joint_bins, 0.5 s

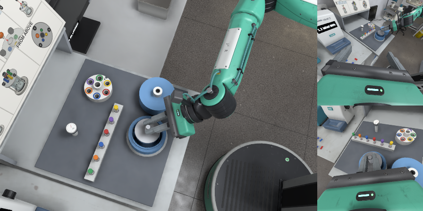R joints 73 28 -88 110 25 -64 -110, 647 11 109, 73 32 -60, 40 -91 0, 15. L joints 21 53 15 101 -73 87 -43, 560 427 268, 43 -80 -43, -88 -47 0, 110. Torso joints 690. Camera 629 253 909, 1 -36 -93, -97 -21 7

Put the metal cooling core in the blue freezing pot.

116 127 122 121 112 136 133 23 128 128 128 128 128 128 128 255 128
